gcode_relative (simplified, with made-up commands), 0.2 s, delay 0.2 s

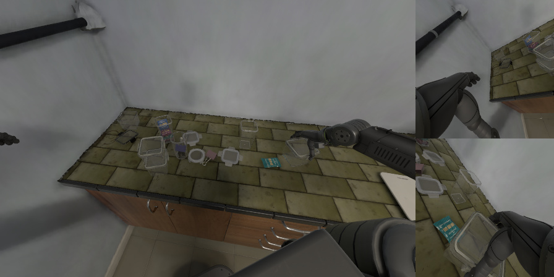R 385 -549 145, 0 0 -100, 99 -14 0, 81, tips 13 -18 99, 18 98 99, 4 97 101, -10 96 99, -23 90 85. L 487 331 345, -1 0 -100, -100 0 1, 81, tips 12 28 93, 18 -106 93, 3 -107 94, -11 -107 91, -25 -101 75. Base. Head -21 45. Camera 128 -30 631, 66 -25 -71, -36 -93 0

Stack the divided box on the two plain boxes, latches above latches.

T1 G91 G1 X15.6 Y41.9 Z10.1 A0.3 B-0.1 C6.1 S80.6
T2 G91 G1 X0.2 Y0.3 Z-0.1
